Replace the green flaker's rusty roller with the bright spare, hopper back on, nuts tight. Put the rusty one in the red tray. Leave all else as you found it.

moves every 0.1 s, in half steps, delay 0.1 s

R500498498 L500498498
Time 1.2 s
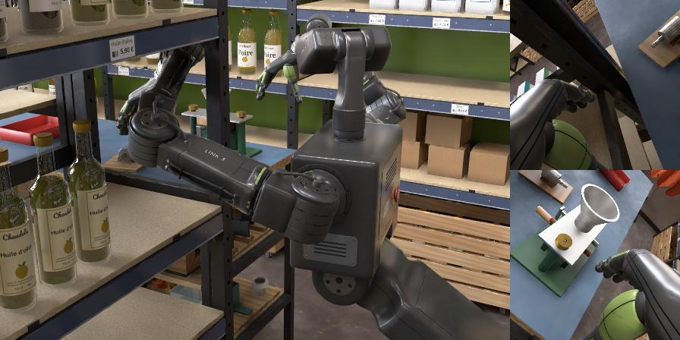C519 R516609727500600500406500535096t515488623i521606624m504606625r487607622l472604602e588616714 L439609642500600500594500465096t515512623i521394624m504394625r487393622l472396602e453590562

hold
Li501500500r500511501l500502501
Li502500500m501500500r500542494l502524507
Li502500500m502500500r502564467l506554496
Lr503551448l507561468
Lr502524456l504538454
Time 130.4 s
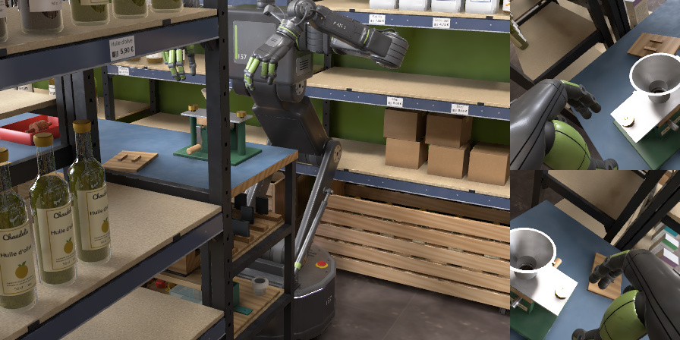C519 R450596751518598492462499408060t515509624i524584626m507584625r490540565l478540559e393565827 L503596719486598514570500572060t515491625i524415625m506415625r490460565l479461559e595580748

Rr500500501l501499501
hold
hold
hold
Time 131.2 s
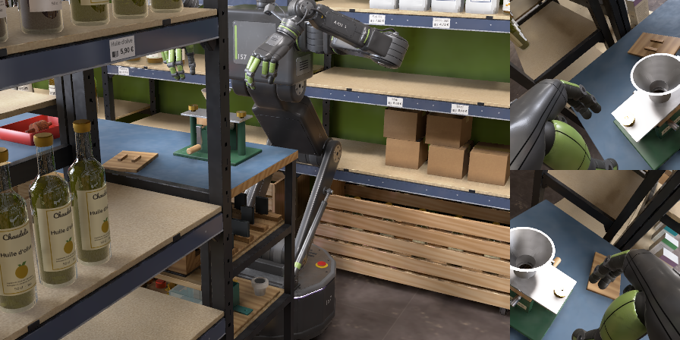C519 R450596751518598492462500408060t515509624i524584626m507584625r490540566l479539560e393565827 L503596719486598514570500571060t515491624i524416625m506415625r490460565l479461559e595580748

hold
hold
hold
hold
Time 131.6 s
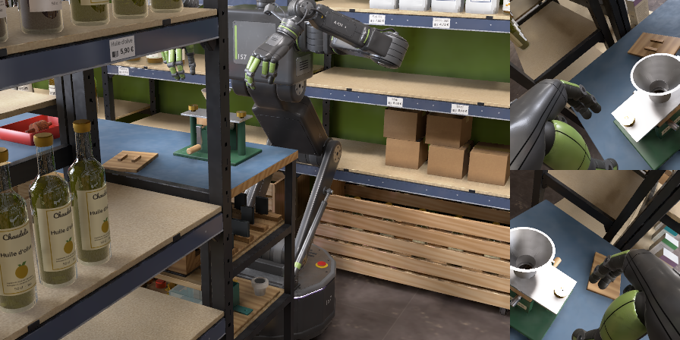C519 R450596751518598492462500408060t515509624i524584626m507584625r490540566l479539560e393565827 L503596719486598514570500571060t515491624i524416625m506415625r490460565l479461559e595580748

done
